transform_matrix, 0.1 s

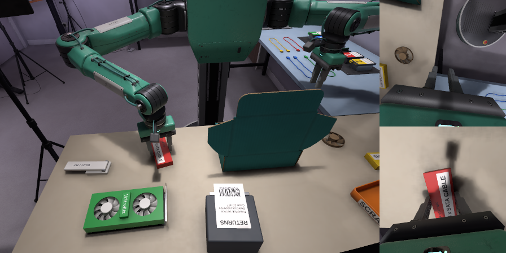R 575 -292 20, 0 1 -100, 23 -97 -1, 54. L 416 296 149, 0 0 -100, -100 -1 0, 26. Base. Camera 1067 -213 556, -74 4 -67, 7 100 -3
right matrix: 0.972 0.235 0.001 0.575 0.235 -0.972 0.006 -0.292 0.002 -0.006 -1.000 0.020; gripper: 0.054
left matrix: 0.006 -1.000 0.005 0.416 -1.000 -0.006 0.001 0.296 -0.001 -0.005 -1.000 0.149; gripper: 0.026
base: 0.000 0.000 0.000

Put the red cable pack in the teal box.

right matrix: 0.972 0.236 -0.001 0.575 0.236 -0.972 0.005 -0.292 0.000 -0.005 -1.000 0.017; gripper: 0.048
left matrix: 0.006 -1.000 0.004 0.416 -1.000 -0.006 0.001 0.296 -0.001 -0.004 -1.000 0.149
